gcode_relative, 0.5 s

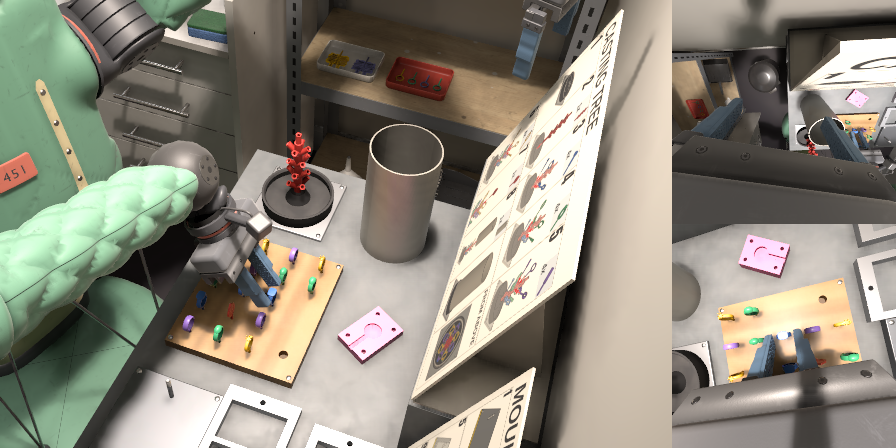R 553 46 51, 48 14 -86, 28 -96 0, 27. L 722 416 321, 0 0 -100, 0 -100 0, 110. Camera 950 -413 899, -35 55 -76, 81 58 5

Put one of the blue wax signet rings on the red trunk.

T1 G91 G1 X3.4 Y1.5 Z-7.8 A0.0 B0.0 C0.0 S21.0
T2 G91 G1 X0.1 Y-0.1 Z0.0
